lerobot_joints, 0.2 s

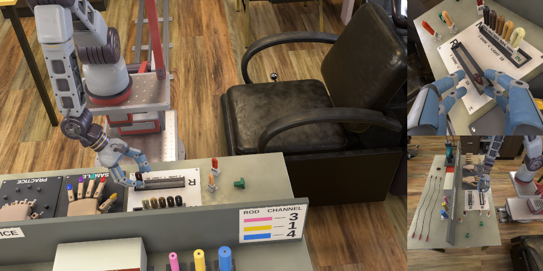R joints 5 32 138 -88 -39 123, 698 123 40, 21 61 -77, 83 -52 -19, 34, tips 18 -25 146, 18 25 147, -18 25 146, -18 -25 146. Torso joints 405. Camera 1620 322 1077, -72 1 -69, 6 100 -5
{"j1.pos": 4.7, "j2.pos": 31.8, "j3.pos": 138.0, "j4.pos": -88.2, "j5.pos": -38.5, "j6.pos": 123.0, "grip.pos": 27, "thumb_x.pos": 18.3, "thumb_y.pos": -25.0, "thumb_z.pos": 146.4, "index_x.pos": 18.4, "index_y.pos": 24.8, "index_z.pos": 146.5, "middle_x.pos": -18.4, "middle_y.pos": 24.8, "middle_z.pos": 146.5, "ring_x.pos": -18.4, "ring_y.pos": -24.5, "ring_z.pos": 146.4, "t1.pos": 404.7}

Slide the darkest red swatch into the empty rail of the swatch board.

{"j1.pos": 1.0, "j2.pos": 31.7, "j3.pos": 138.2, "j4.pos": -84.4, "j5.pos": -37.9, "j6.pos": 122.6, "grip.pos": 27, "thumb_x.pos": 18.3, "thumb_y.pos": -25.6, "thumb_z.pos": 146.3, "index_x.pos": 18.4, "index_y.pos": 24.4, "index_z.pos": 146.5, "middle_x.pos": -18.4, "middle_y.pos": 24.6, "middle_z.pos": 146.5, "ring_x.pos": -18.4, "ring_y.pos": -24.1, "ring_z.pos": 146.4, "t1.pos": 404.7}
